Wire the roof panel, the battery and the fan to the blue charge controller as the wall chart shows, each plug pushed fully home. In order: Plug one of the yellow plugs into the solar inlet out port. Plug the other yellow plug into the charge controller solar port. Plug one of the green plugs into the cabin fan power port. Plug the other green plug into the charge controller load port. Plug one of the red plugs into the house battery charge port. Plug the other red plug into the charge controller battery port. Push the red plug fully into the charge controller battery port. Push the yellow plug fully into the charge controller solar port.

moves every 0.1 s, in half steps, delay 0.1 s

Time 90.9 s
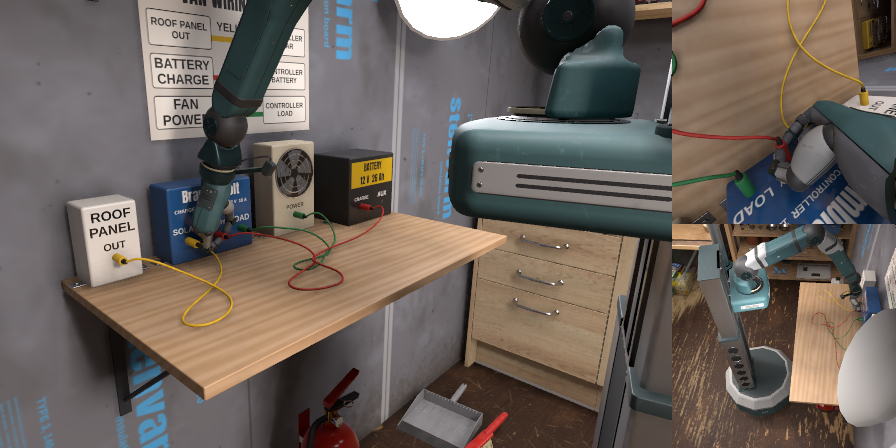C516 R444572473502573568454561435003t519533607i519557609m506545563e499446429

R494498509
R492498510
R491498513
R490498514
R490498514
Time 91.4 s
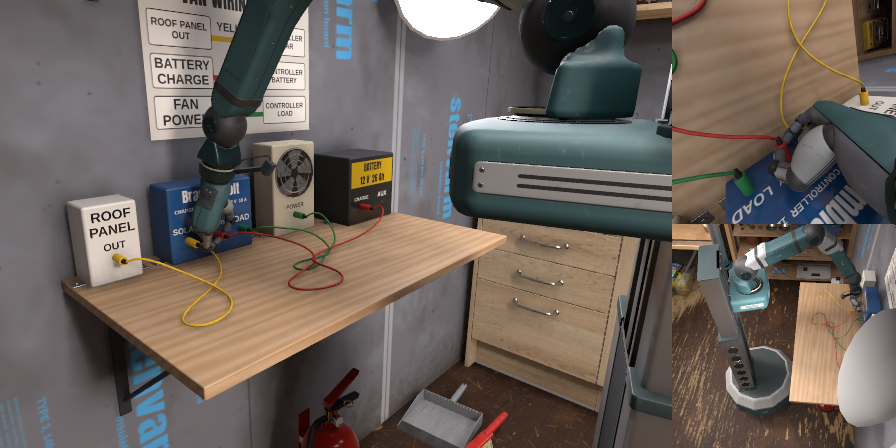C516 R443572474502573568455562435003t519533607i519557609m506545563e499446429

hold
hold
R500498504
R510498494
R522492479
R527482468499504503500
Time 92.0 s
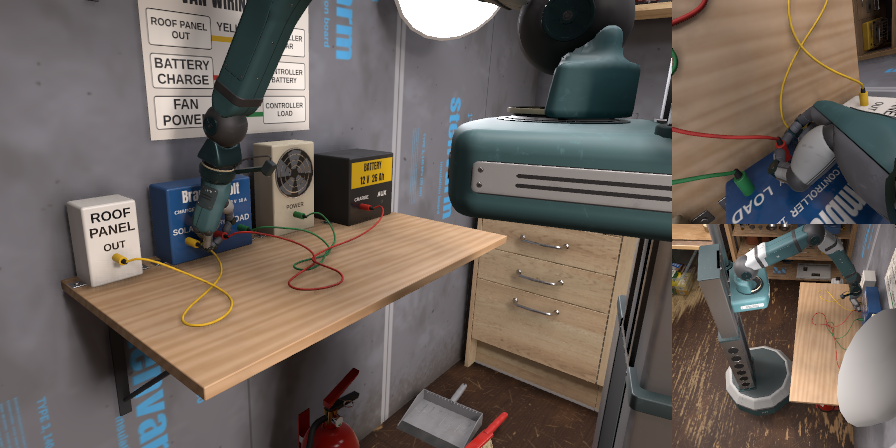C516 R444572473502573568454561435003t519533607i518557609m506545563e500444429

R513462465498506504500
R493446471496510505500
R482442479496512505500
R483446480496510505500
R486456483498508504500
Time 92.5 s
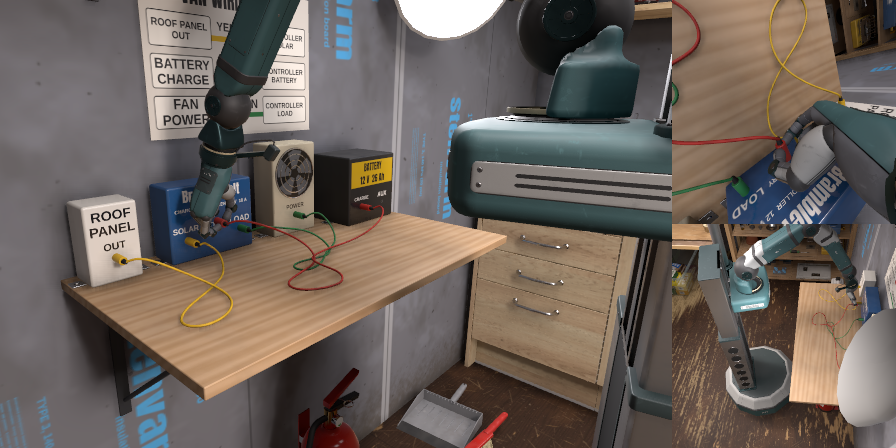C516 R445562466503574567448559437003t519533607i518557609m506545563e503435424

R490468488497506502500
R494484494498504501500
hold
hold
hold
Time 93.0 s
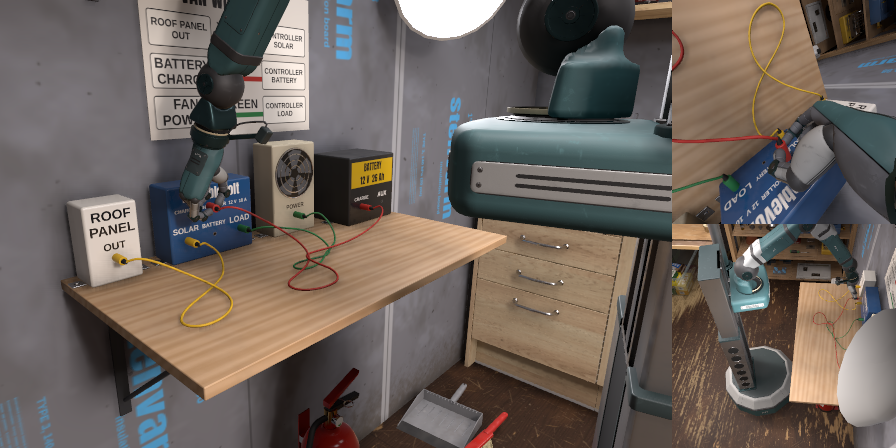C516 R443555463505575565444556439003t519533607i518557609m506545563e505431421

R507504500499508506500
R515508502499518510500
R525512503497530518500
R533514503496538524500
R537518502494544528500
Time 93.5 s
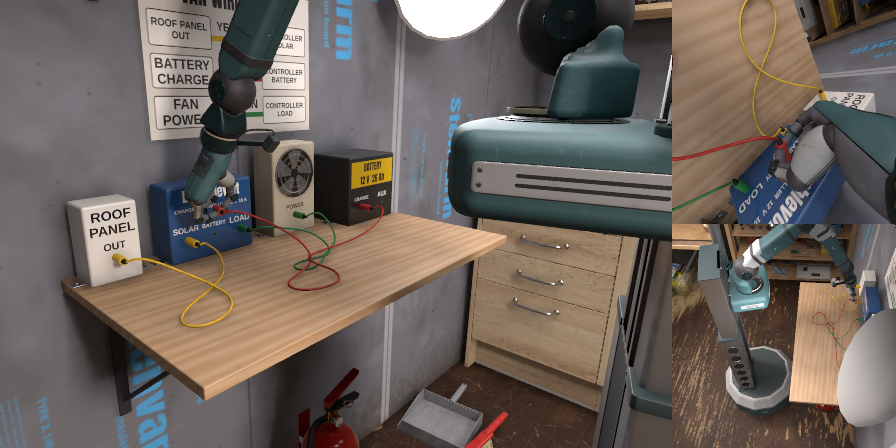C516 R447557463507577564431550448003t519533607i518557609m506545563e506430422

R540520503493546530500
R543520504492546531500
R543520504490546533500
R543520504491546534500
R541524505489544535500
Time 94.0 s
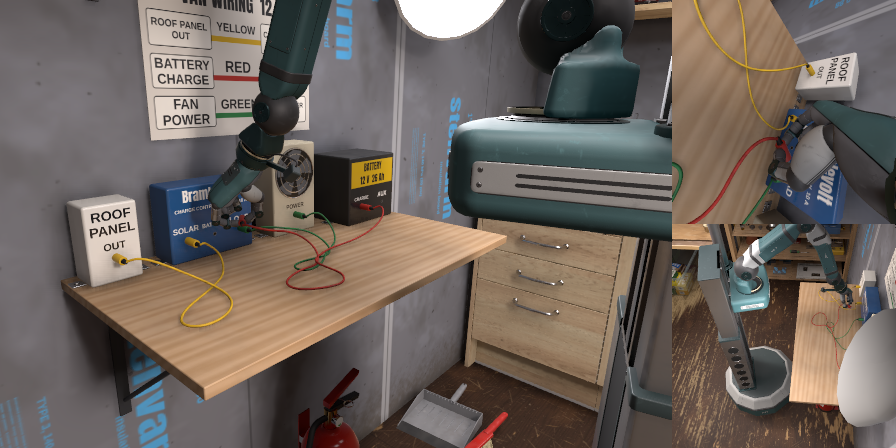C516 R457562464510584554405524480003t519533607i518557609m506545563e509429425

R538542504490540533500
R533560503492534529500
R523568502495522518500
R510562501498510508500
R503548501
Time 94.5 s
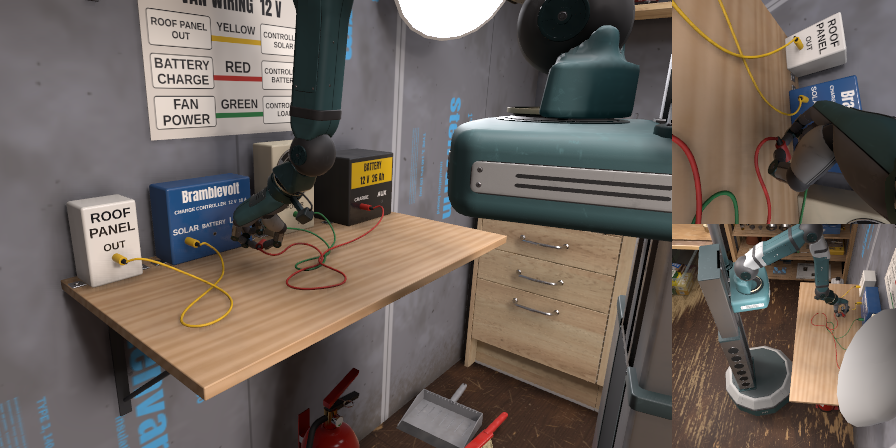C516 R465575464504589545400501507003t519533607i518557609m506545563e506438432

R503534501
R500516500
R500506500
R500500500500500500500
hold
Rt500516491i503485491
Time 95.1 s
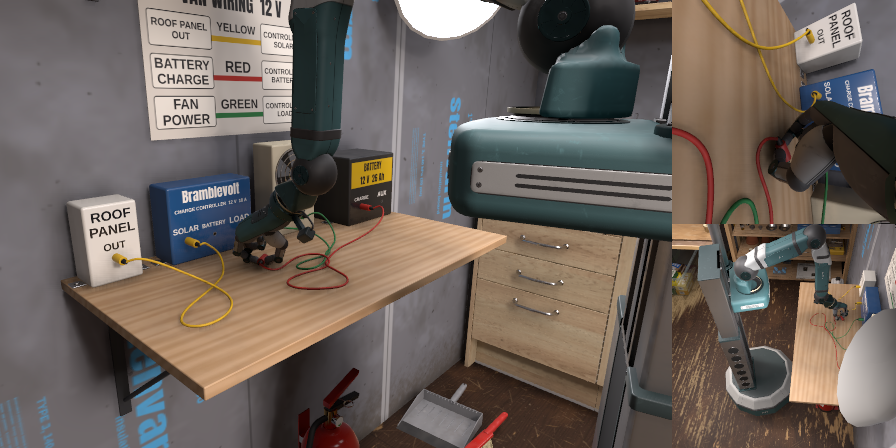C516 R465581464504589545400500507003t519533607i518557609m506545563e503445434

Rt500506497i501494497
Rt500499500i500501500
Rt500496501i499503500
Rt500494501i499505500
Rt499492500i499510498m500499505
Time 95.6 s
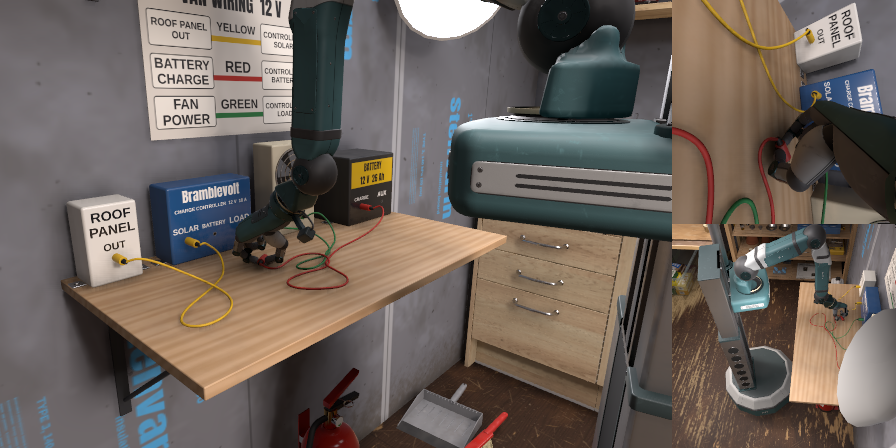C516 R465581464504589545400500507006t519531608i518560609m506545563e503445434

Rt499496500i499508499m500498507
Rt499499498i500504499m500498508
Rt499502499m500500506
Rm500501504
Rt500501500m500501503
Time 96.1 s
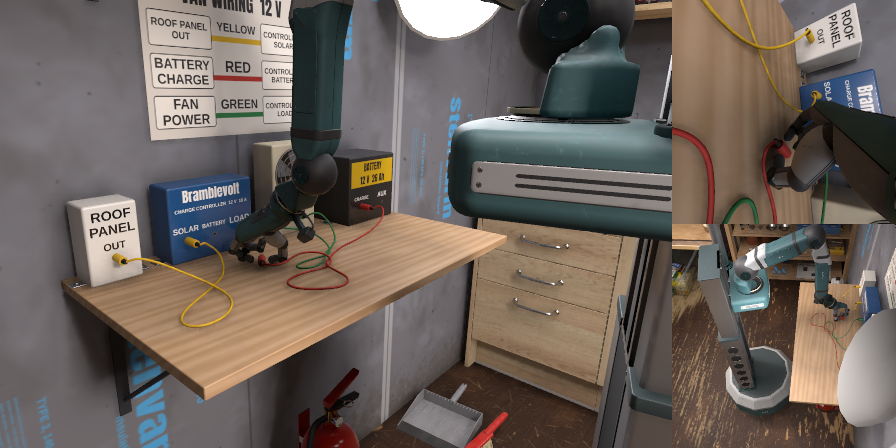C516 R465581464504589545400500507014t517526607i517567608m506542571e503445434

hold
R501498497
R501488494
R504474491
R506460487500498500500
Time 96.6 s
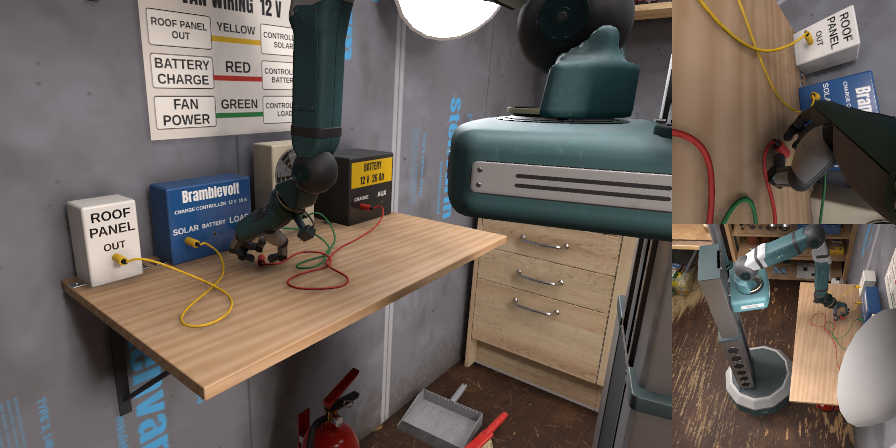C516 R465580463503589545400500507013t517527607i518567608m506543574e503444434

R509456485
R507460486500498500500
R505468490
R503482493
hold
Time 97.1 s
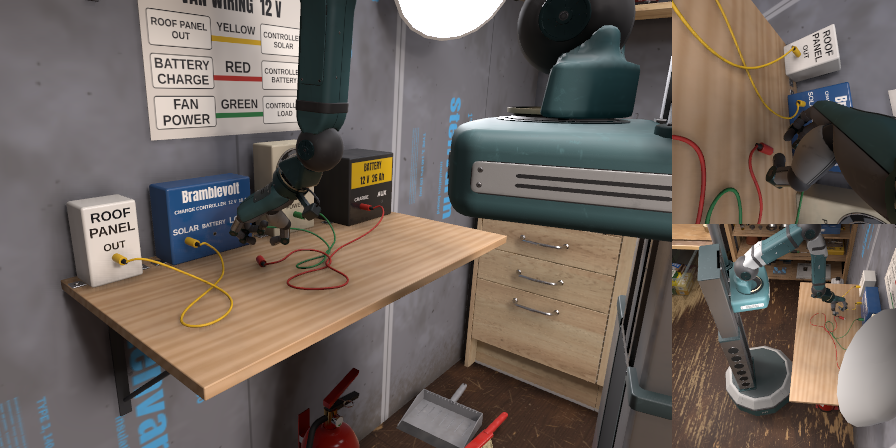C516 R467570460503589545400500506013t517527607i518567608m506543574e507434429

hold
hold
R499512506506498501500
R496524509510494505500
R494534513516492506500
R494536513516492506500
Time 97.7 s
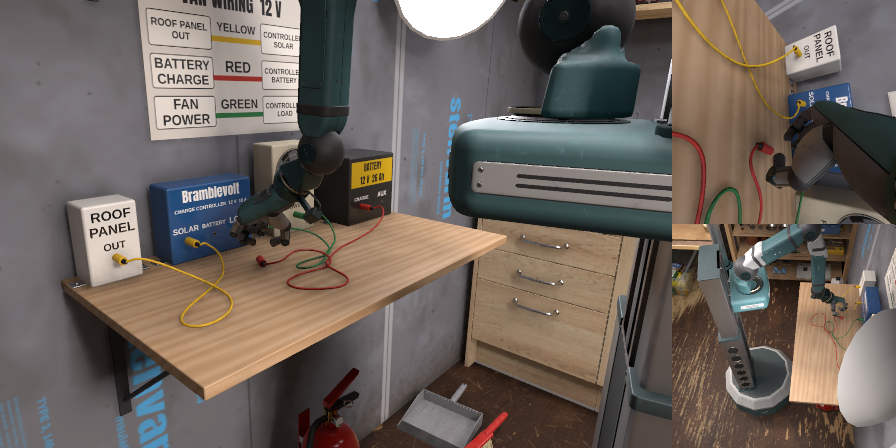C516 R466572461501588548400499504013t517527607i518567608m506543574e506437431

R496536509512494504500
R496532505508496505500
R497526502504498502500
R500518500
R500510500
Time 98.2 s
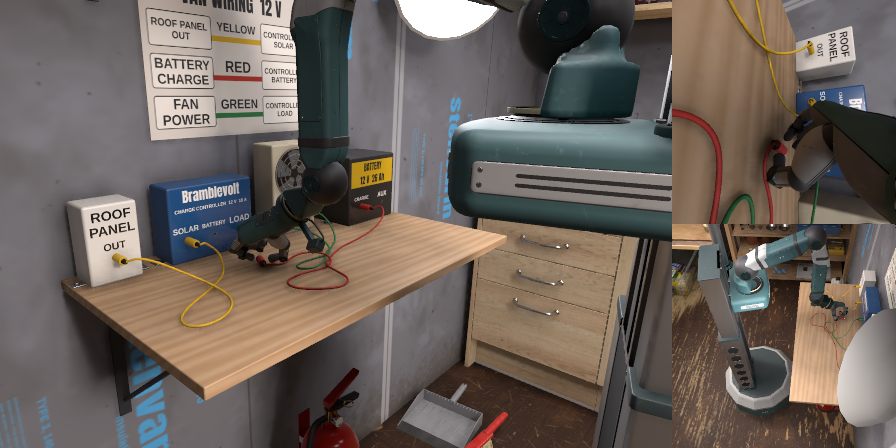C516 R465581463495583556400495499013t517527607i518567608m506543574e501449434

hold
R500500500
hold
Rt500504500i500495500
hold
R499500503t500504500i500495500
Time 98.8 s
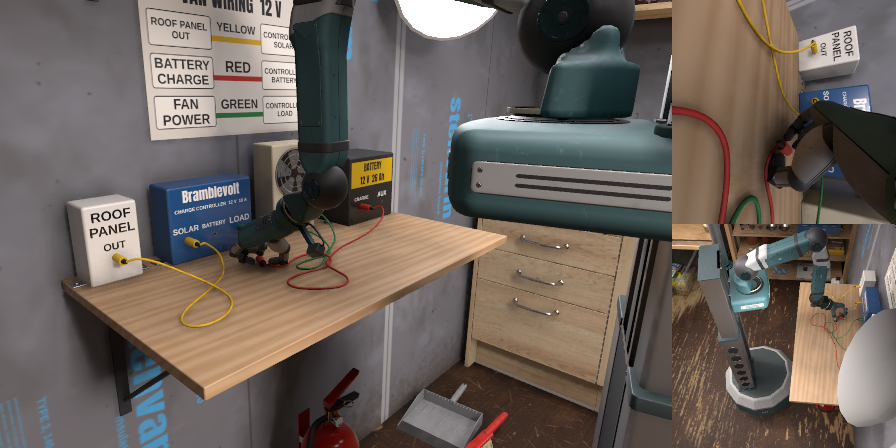C516 R465582463495583556400495499011t517528607i518565608m506543574e501449434

Ri500495500
Rt500502500i500495500
Rt500502500i500495500
Rt500501498i500497498
Rt501508495i502491494m500500498
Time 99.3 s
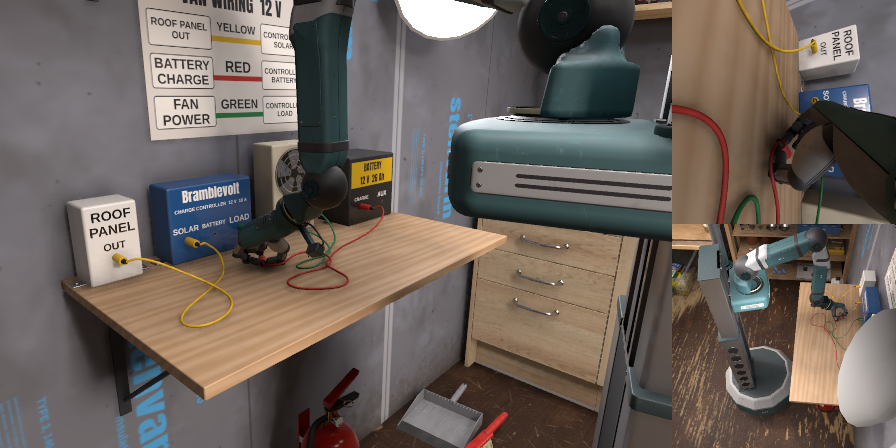C516 R465582464495583556400495499005t517532607i518560608m506543574e501449434

Rt502515492i503486490m500500497
R500496500t503518491i504483490m500500497
R500492500t502518491i503482489m500500497
R500476500m500500497
R500458500m500500497
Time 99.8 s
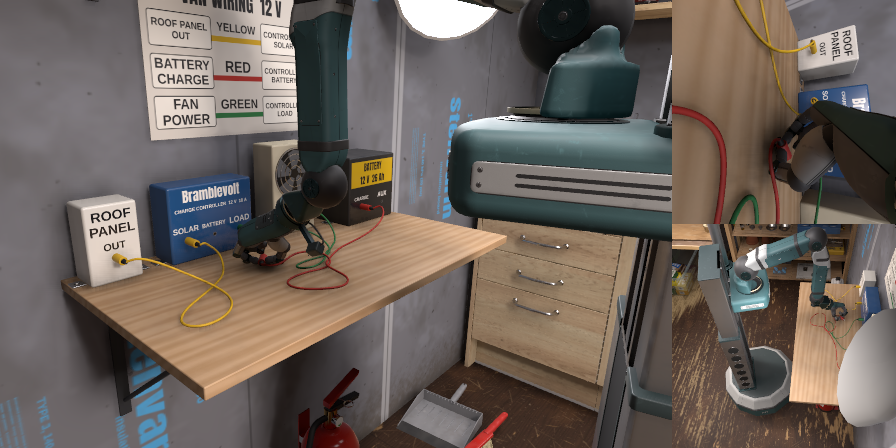C516 R465580464495583556400495499002t518533606i519558608m506543570e502447434

R495432496501494494500m500500497
R488420493503488486500
R478434488504476473500m500500497
R470460486505468463500
R464482485506462461500m500500497
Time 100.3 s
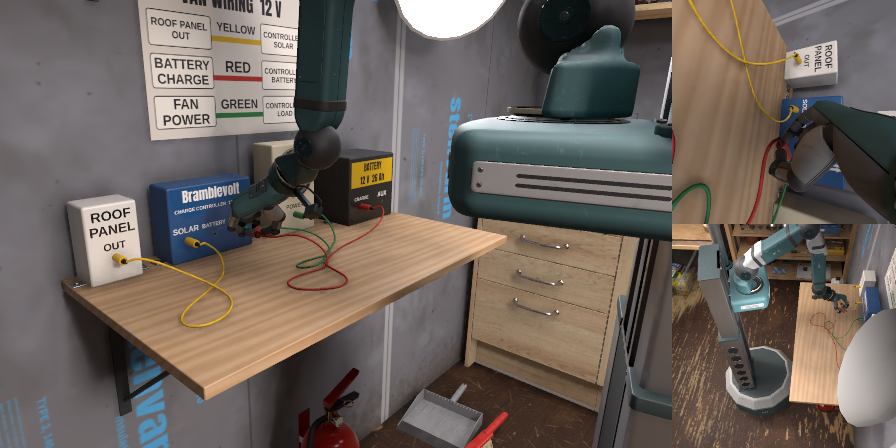C516 R463566462498582558401504491002t518534606i519558608m506543566e507433428

R463494483506460461500
R464500480506458461500
R464500480504458462500m500501499
R462502482502458463500
R460508485502458466500
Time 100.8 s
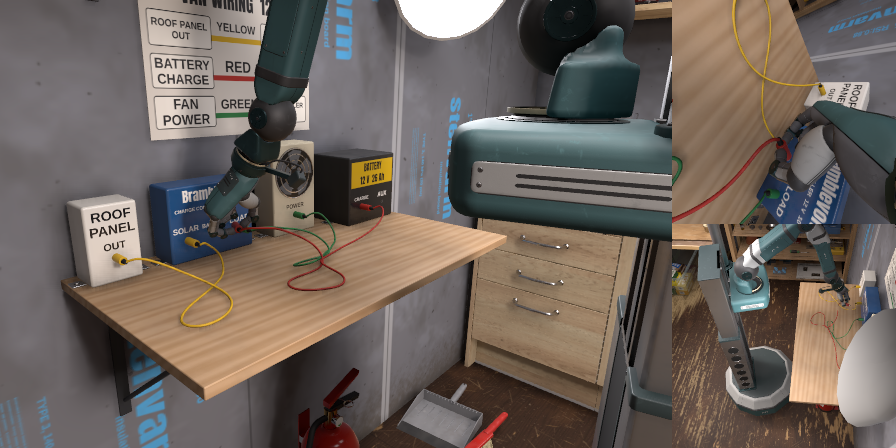C516 R454563458504578563417538459002t518534606i519558608m507544563e506430422

R453522497502462470500
R447534510499470477500
R454538517499484484500
R469532518
R486518511
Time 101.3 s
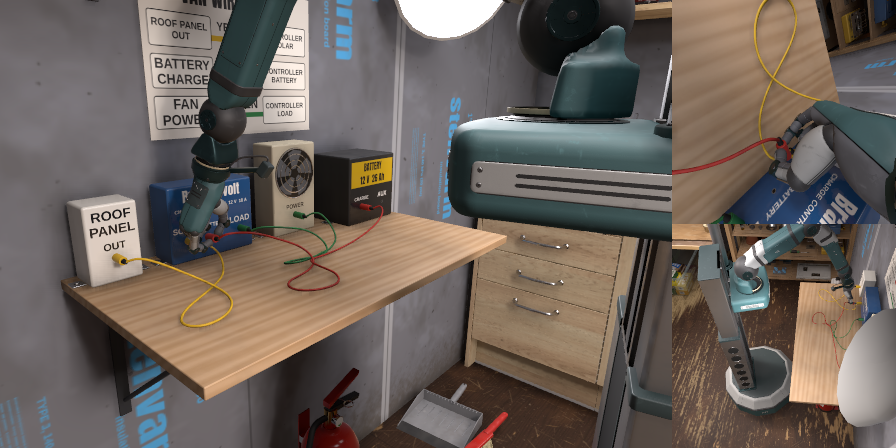C516 R443569459504576565444556439003t518534606i519558608m506544563e499440422

R495506503501500502500
hold
hold
hold
hold
R506500513503498501500
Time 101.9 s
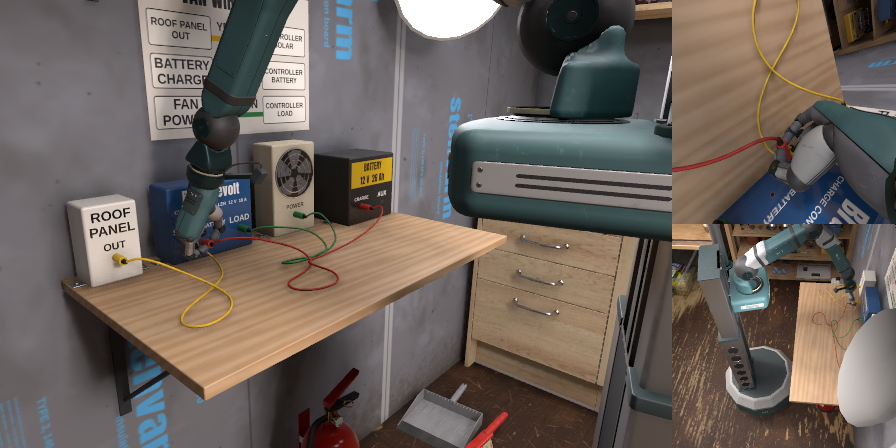C516 R441572460504576565444556439003t519533606i519558608m506544563e498443423

R512500523506494501500
R520502532507492503500
R525502536508492502500
R524500537508492502500
R518500536507494500500t501519489i503481488
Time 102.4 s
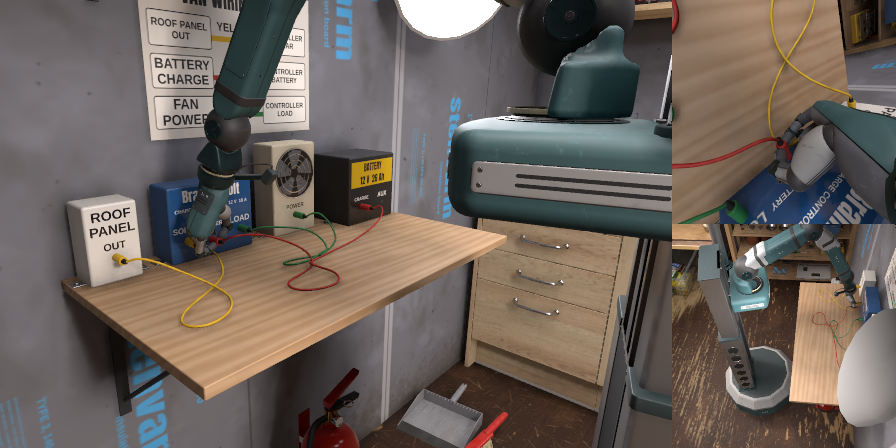C516 R444572466500573569446558439003t518534606i519558608m506544563e499442426

R507502529504496500500
R496502524503498501500
R491500515
R492498510t502520489i503480487
R494500506
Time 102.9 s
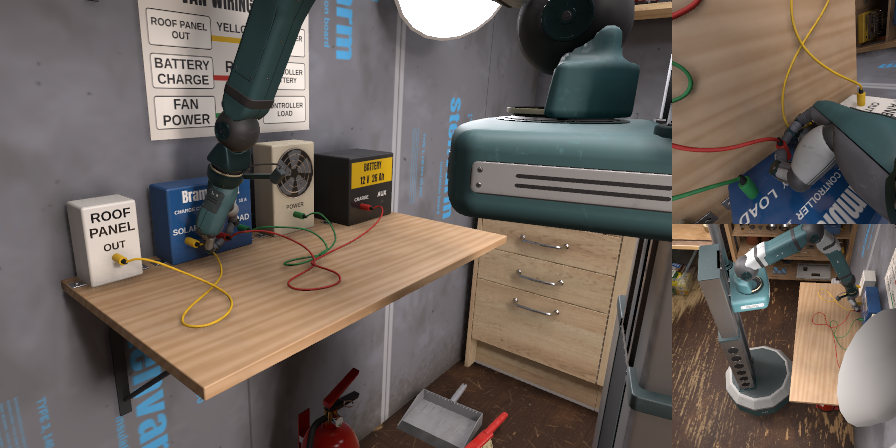C516 R445572473497570571448560439003t518534606i519558609m506544563e500443429

R494500506
R494500506
R494498506t503520488i504480485
hold
hold
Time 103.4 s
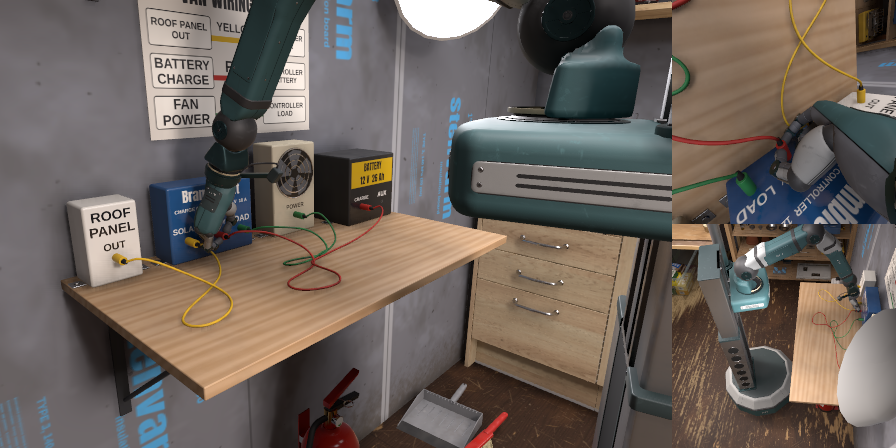C516 R444572474497570571448560439002t517534607i519558610m506544563e500444429

R496498505
hold
hold
R493498507
R492496510
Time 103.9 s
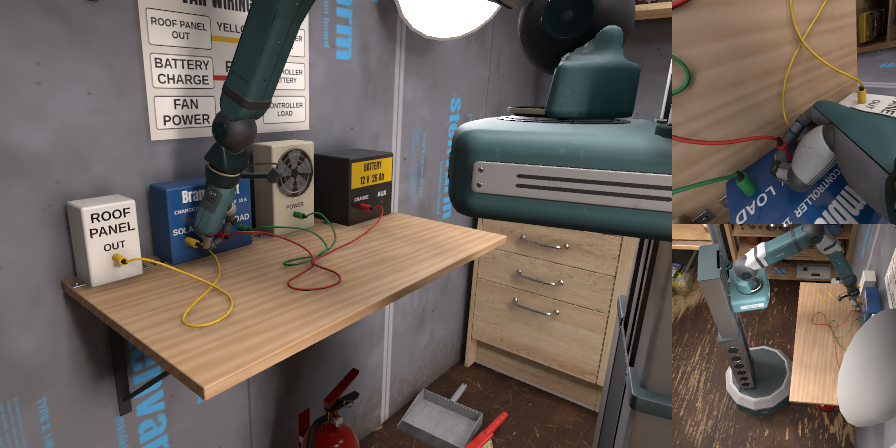C516 R444572474497570571449560439003t517534607i518558609m506544563e500444429

R490496511
R490496514
hold
R491496513501502502500
hold
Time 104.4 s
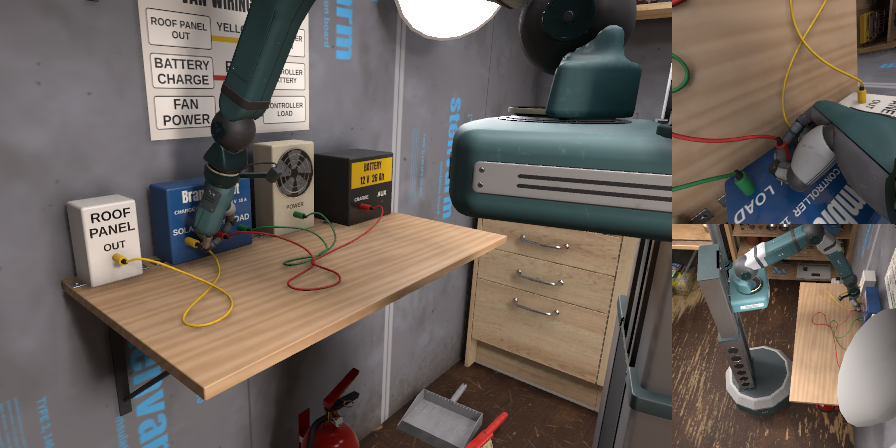C516 R443572474497570571449560439003t518534607i518558609m506544563e500445429

hold
hold
hold
R500496504
R510496494
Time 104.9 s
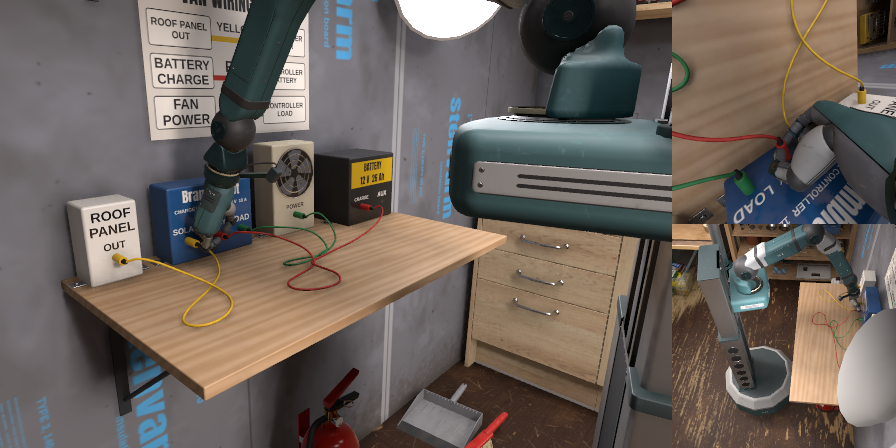C516 R443572474497570571449561438003t519534607i518558609m506544563e500444429

R522490479498502501500
R527480468497502499500
R513464465494506499500
R492448472492510498500
R480442477491510496500
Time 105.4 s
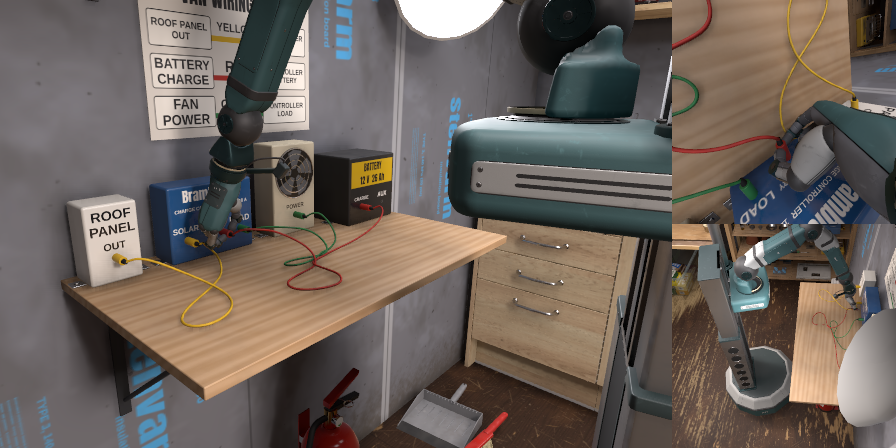C516 R447568468498571570448559438003t519533607i518558609m506544563e502438426

R480444480492510498500
R485456484493508497500
R489470490496506498500
R494484494
hold
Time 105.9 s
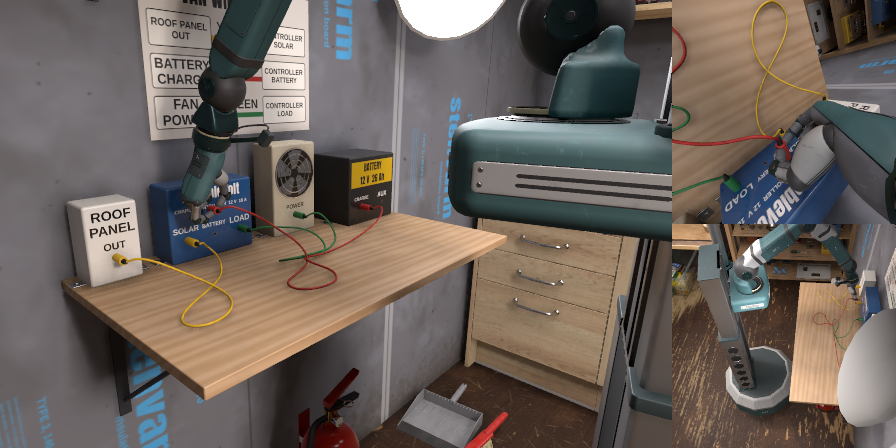C516 R443556463504575566445557439003t519533607i518558609m506544563e505432421

R500498500500500500500
R500500500
R501502502
R502512506
R505524511503498501500
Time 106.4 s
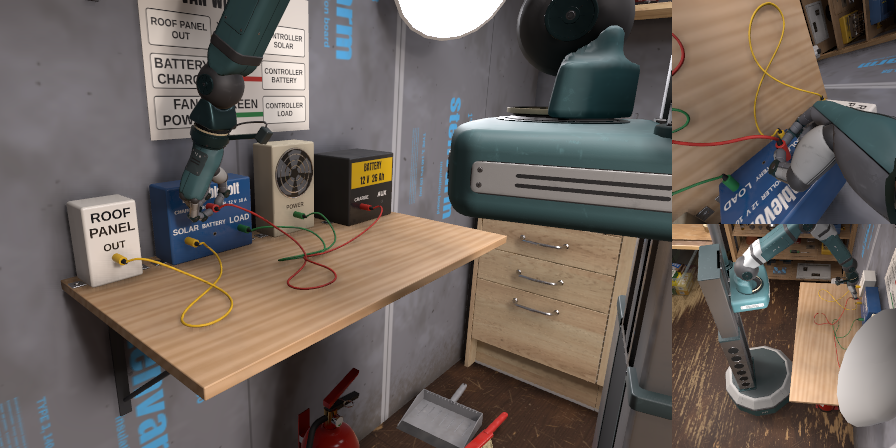C516 R443556463505575566444557439003t519533607i518558609m506544563e505432422

R508536516503494501500
R512542519504494500500
R511546521504494500500
R513548520504494500500
R510544520504494500500
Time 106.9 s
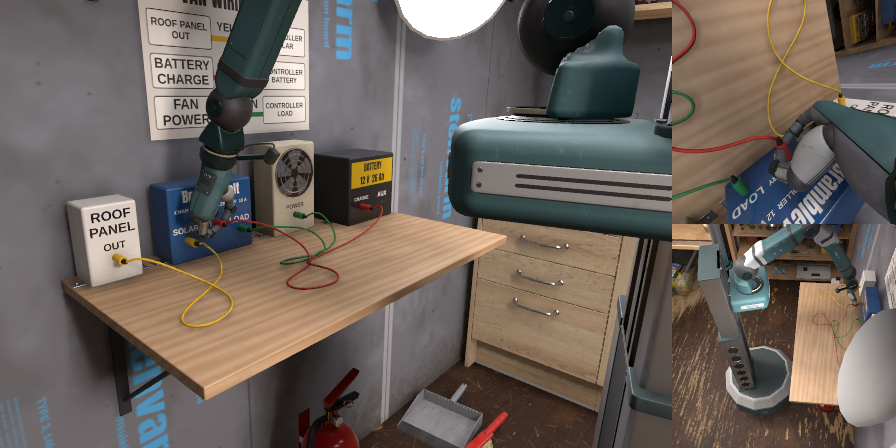C516 R445565468502573568447558438003t519533607i518558609m506544563e502437425

R506536520506496501500
R499522517503496501500
R494510516
R489502512
R491502508
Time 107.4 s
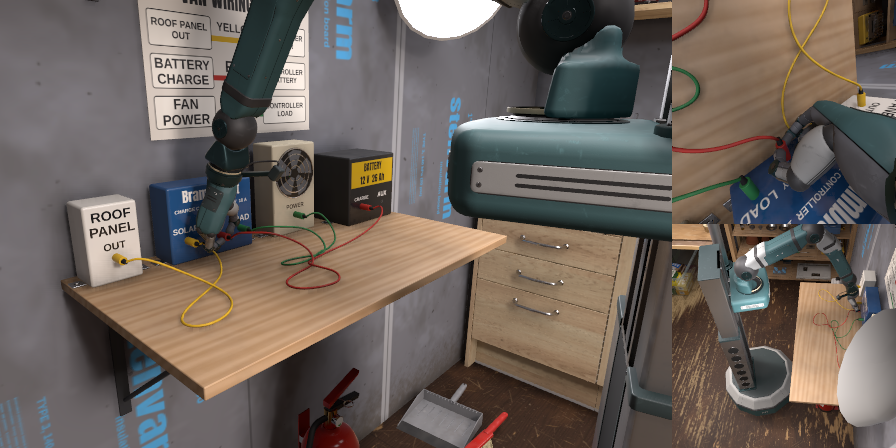C516 R445572473500572570449560438003t519533607i518558609m506544563e500444429

R493500507
R494500506
R494498506
R494498506
hold
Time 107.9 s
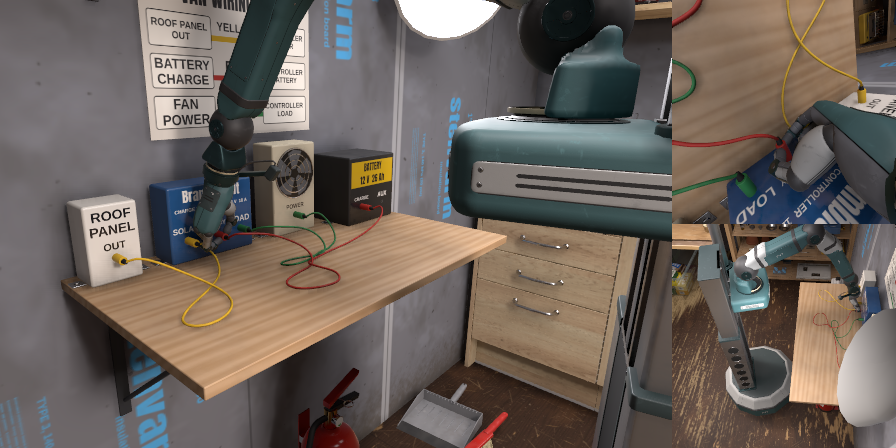C516 R444572473500572570450560438002t519534607i518558609m506544563e500445429

hold
R501498502
R503500498
R505502497
R502504499
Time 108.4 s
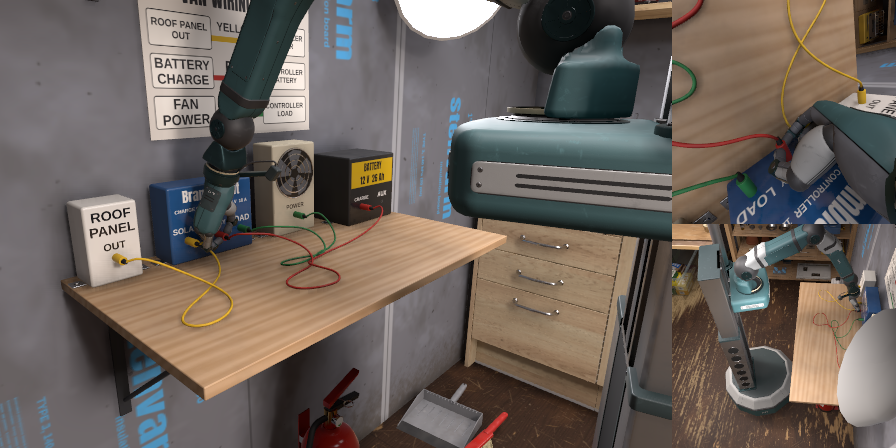C516 R444572473499571570449560438002t519534607i518558609m506544563e500444429

R499504503
R496502505
R494500506
R494500506
hold
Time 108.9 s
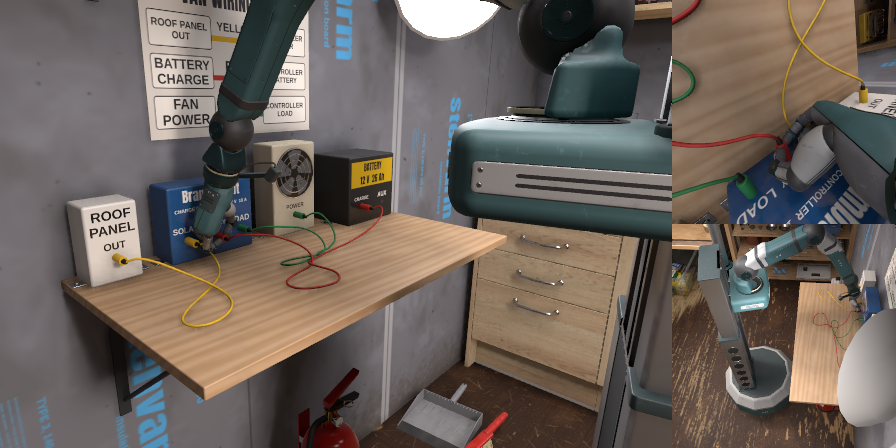C516 R444573474500572570449560438002t519534607i518558609m506544563e500445429

R496498505
hold
hold
R495498508
R494498509
R493498512
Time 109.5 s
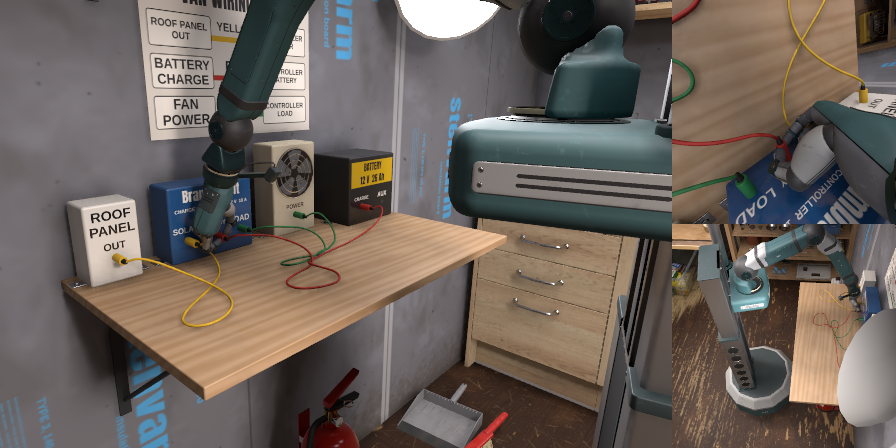C516 R444573474500571570450560438002t519534607i518558609m506544563e500445429

R491498513501502502500
R491498513
hold
hold
R502498503
R512496492
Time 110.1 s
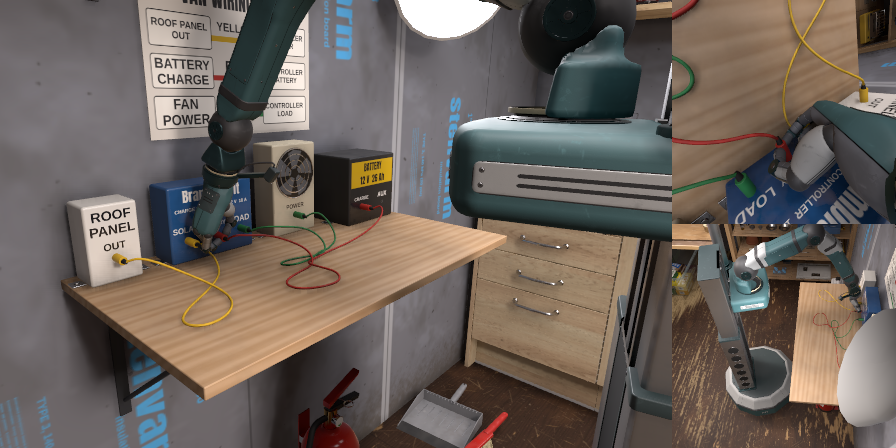C516 R443573474499571570450560438002t519534607i518558609m506544563e500445429

R524490478
R525480465497502499500
R512462464494504499500
R492446472494508499500
R482440479493510500500
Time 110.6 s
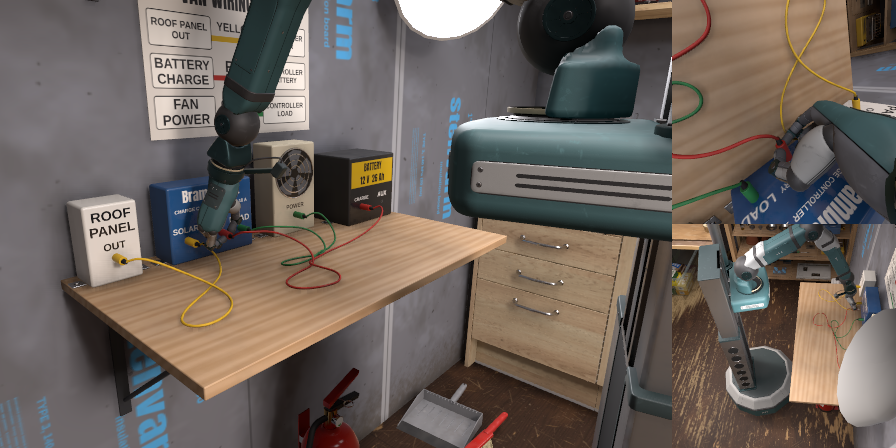C516 R447569468500572569449559438002t519534607i518558609m506544563e502439426

R481444481494510499500
R485454484496506500500
R490468488497504499500
R494484494
R497494499
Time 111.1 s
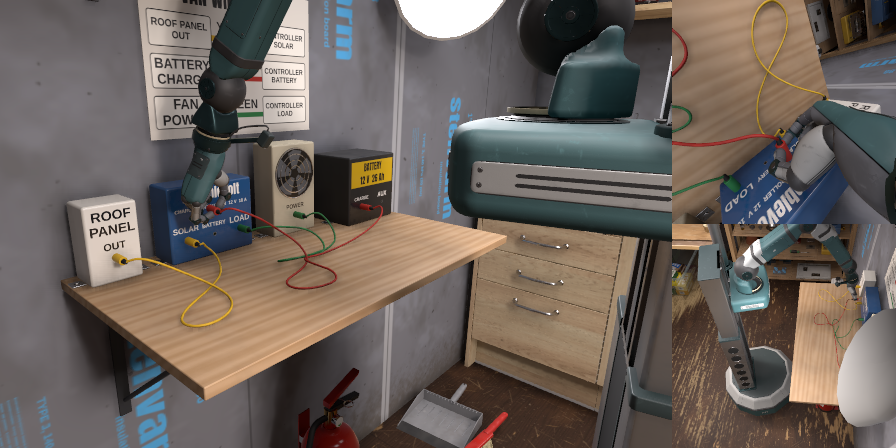C516 R443556463504575566445557439002t519534607i518558609m506544563e505432421

hold
hold
R506504498499510506500
R513508499498520511500
R522512498496532517500
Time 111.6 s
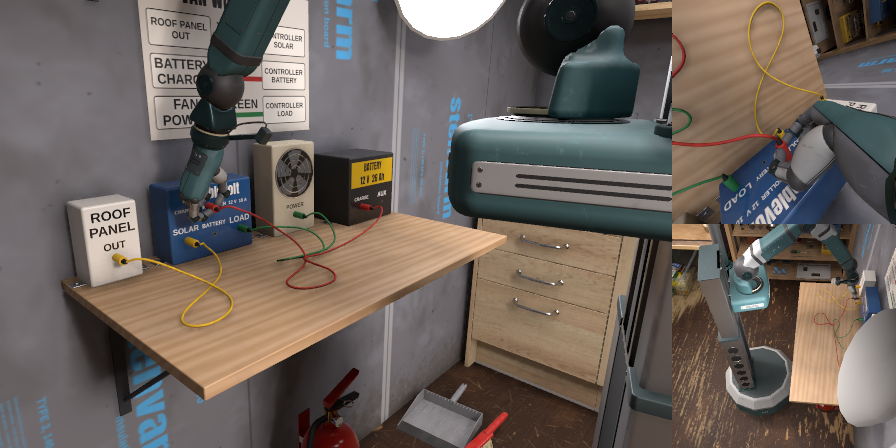C516 R444556463506576565441555441002t519534607i518558609m506544563e505431421

R527514497495538522500
R531518497494544528500
R534518497492546529500
R536520496490548533500
R536520496488548534500
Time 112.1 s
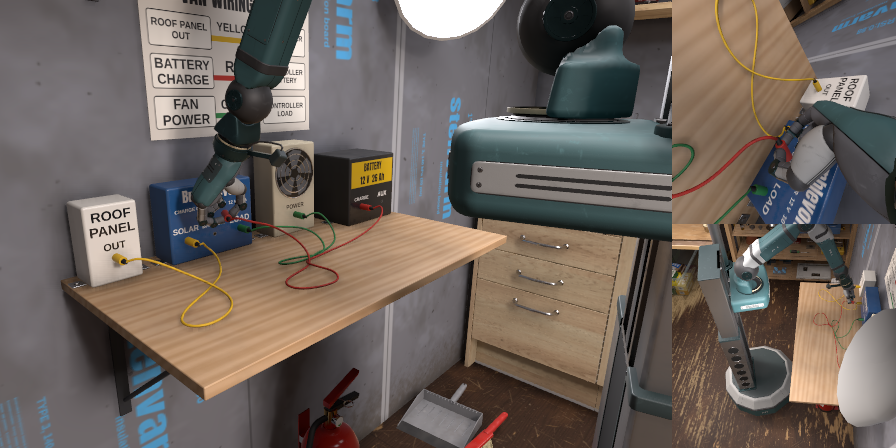C516 R450560462511580558416539462002t519534607i518558609m506544563e507429422

R536520496488546534500
R536524496487544532500
R533540496487540532500
R529558498488534529500
R519566500493522519500
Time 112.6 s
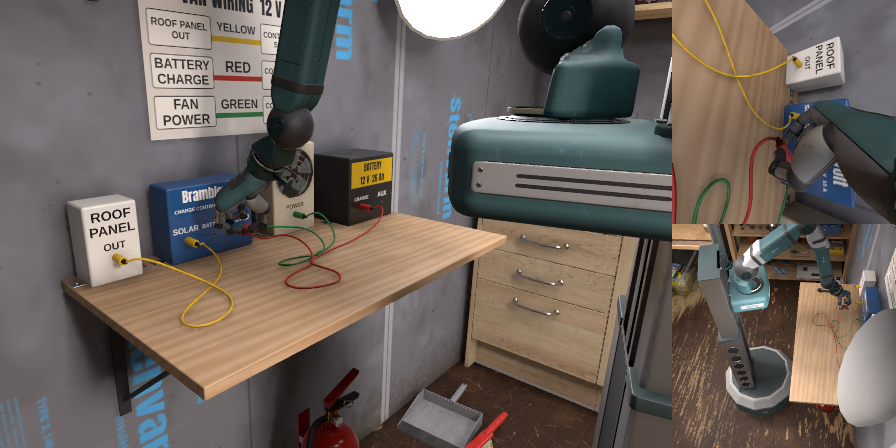C516 R460568460506590544400506501002t519534607i518558609m506544563e506435428

R509564499496510509500
R503550501
R500534500
R500518500
hold
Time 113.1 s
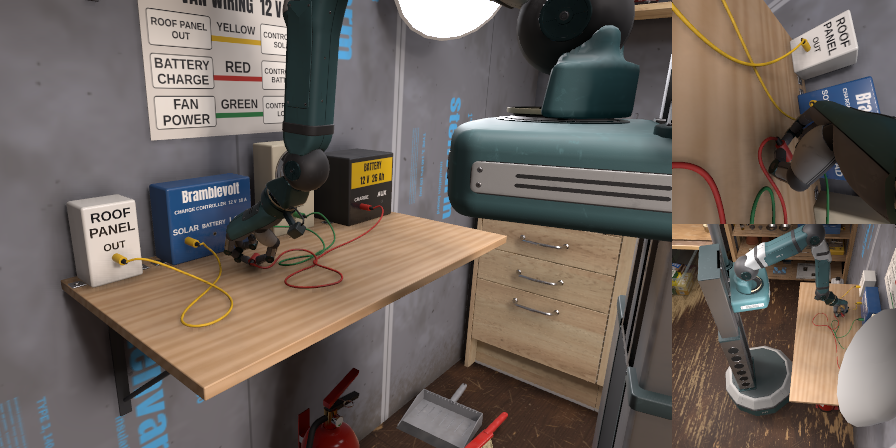C516 R461581460503591541400500508002t519534607i518558609m506544563e502444431

hold
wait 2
Ri504481487m500501500
Rt501514493i503487491m500500502
Rt499503498i500499496m500499507
Rt499494500i499508499m500499507
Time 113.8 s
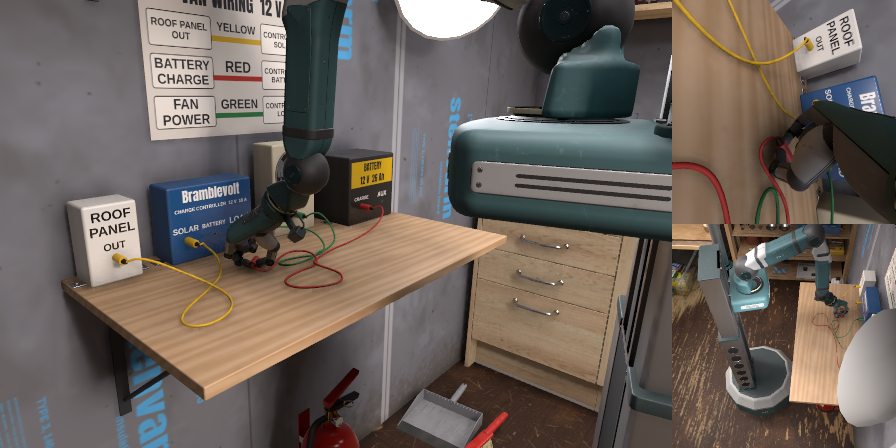C516 R461581460503591541400500508002t519534607i518558609m506545563e501445432

Rt499493501i499510499
Rt499491501i499509500m500500502
Rt499496500i499504500m500500505
Rm500500504
Rt500501499i500499500
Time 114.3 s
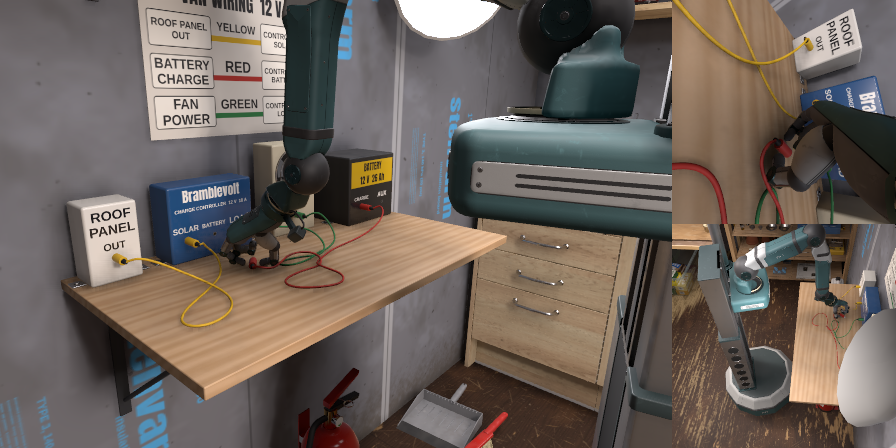C516 R461581460503591541400500508015t517526607i517568607m507544571e501445432

hold
hold
hold
R502498499
R502488496
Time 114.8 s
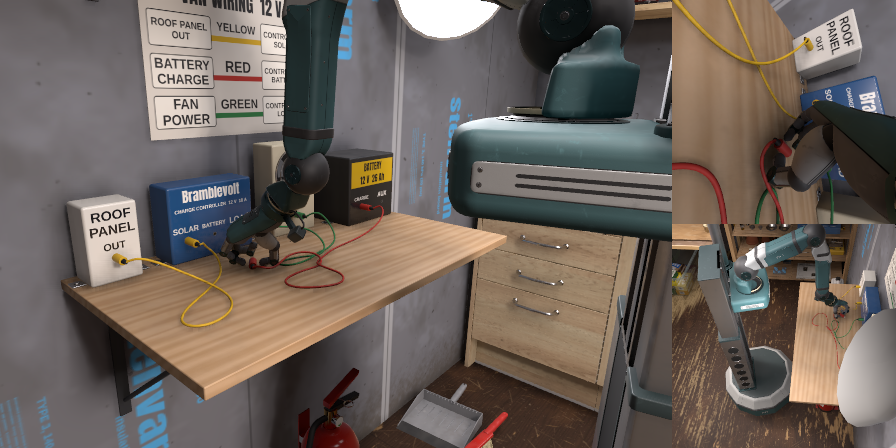C516 R462581460503591541400500508014t517527606i517567607m506544574e501445432

R505474492
R507460488
R507454486500498500500
R509458487
R506468491
